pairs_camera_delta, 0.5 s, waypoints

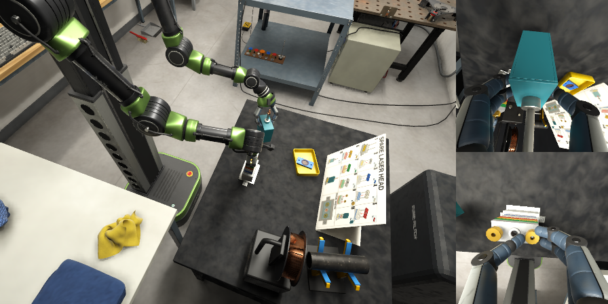R 104 35 1048, 3 58 81, -17 81 -57, 19, tips 0 -20 144, 12 13 145, -12 20 146. L 192 -147 1209, 5 89 45, 99 -12 12, 43, tips 0 30 145, 12 -30 147, -12 -30 147. Base. Camera 1054, 4 -56 -83

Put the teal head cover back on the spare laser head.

R: position x=-29 y=+10 z=-59 rotation rx=-10.1 ry=-4.7 rz=-40.3 grip=+16 thumb thumb_x=+0 thumb_y=-6 thumb_z=+1 index index_x=+0 index_y=+13 index_z=+1 middle middle_x=+0 middle_y=+5 middle_z=+0 | L: position x=-3 y=-54 z=-110 rotation rx=+0.3 ry=+4.7 rz=+6.9 grip=-15 thumb thumb_x=+0 thumb_y=-24 thumb_z=-8 index index_x=+0 index_y=+20 index_z=-5 middle middle_x=+0 middle_y=+20 middle_z=-5 | base forward=+0 left=+0 turn_left=+0.0
